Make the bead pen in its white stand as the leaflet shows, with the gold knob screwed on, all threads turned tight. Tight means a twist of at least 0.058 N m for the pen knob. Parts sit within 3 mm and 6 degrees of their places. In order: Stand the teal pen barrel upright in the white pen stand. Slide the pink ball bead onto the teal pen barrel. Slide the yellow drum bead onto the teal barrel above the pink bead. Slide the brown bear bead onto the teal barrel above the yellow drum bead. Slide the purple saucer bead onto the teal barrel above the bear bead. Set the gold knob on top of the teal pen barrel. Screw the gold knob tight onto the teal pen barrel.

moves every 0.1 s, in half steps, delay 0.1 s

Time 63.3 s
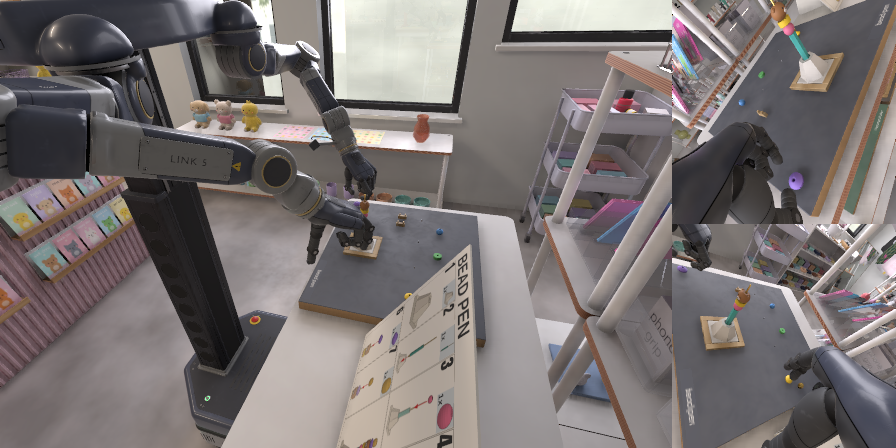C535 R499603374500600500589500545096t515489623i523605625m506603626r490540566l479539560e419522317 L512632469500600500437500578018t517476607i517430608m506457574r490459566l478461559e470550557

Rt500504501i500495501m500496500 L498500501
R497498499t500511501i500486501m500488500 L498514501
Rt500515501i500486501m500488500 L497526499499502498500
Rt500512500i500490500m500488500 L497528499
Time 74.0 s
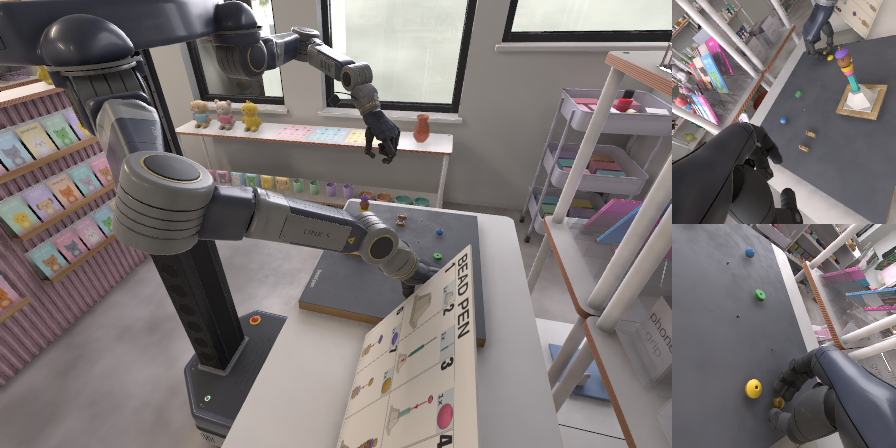C535 R540634365509598485588499548015t515532624i524564626m506561625r490540566l478539559e451548330 L527603470500600500438500578018t517476606i517430608m506457574r490460566l478461560e472538557

Rt500501500m500499500
Rt500503499i499496499m500498499r500500499
R493504497499498503500t500504498i499496498m500497498r500500497l501500498
R492490498501490502500t500505498i499495498m500496498
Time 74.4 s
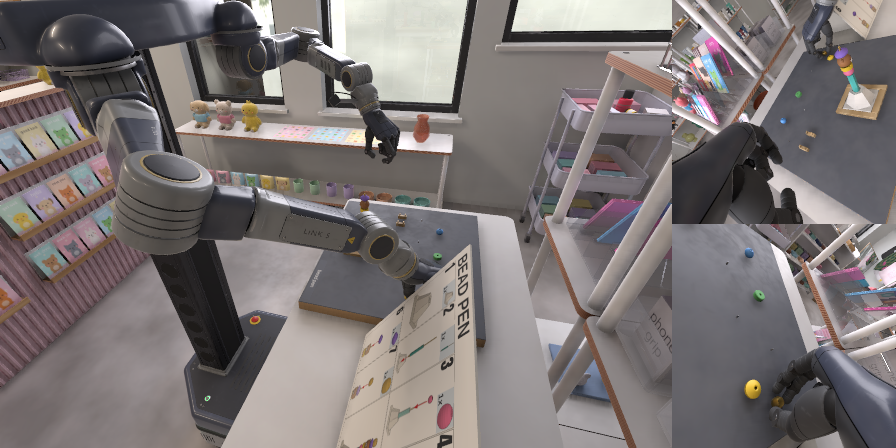C535 R540634365509598485588499548011t516535624i524563626m506558625r490540566l478539559e451548329 L527603470500600500438500578018t517476606i517430608m506457574r490460566l478461560e472538557

R493470500500482500500t500504499r500500497l501500497e488494491
R489450516500474500500i500498500m500497500r500500497
R482440532500468500500l500501498
R476440545500464500500r500501498
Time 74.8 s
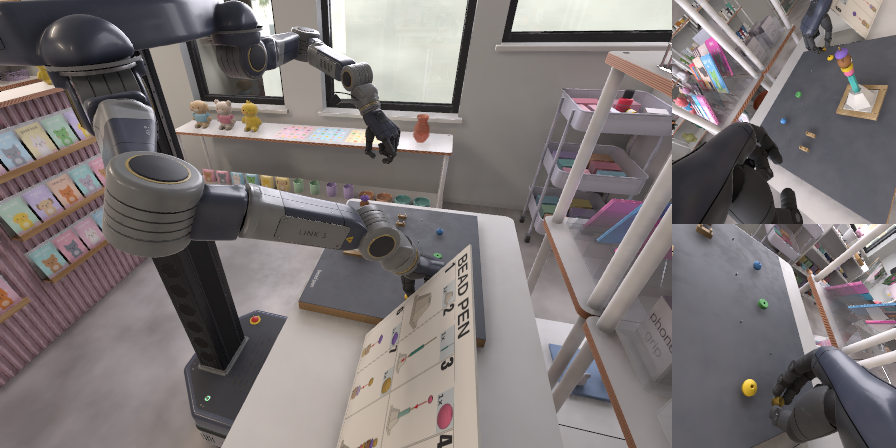C535 R538627367511599487579500561008t516535624i523560625m506558625r490540562l479539556e447547327 L527603470500600500438500578018t517476606i517430608m506457574r490460566l478461560e472538557

R472444550500464500500m500497498l500501499
R469448554500462500500r500501499l500501499e502488499
R469450554500462500500t500505499r499501499
R471450552500462500500m500497499l500500499
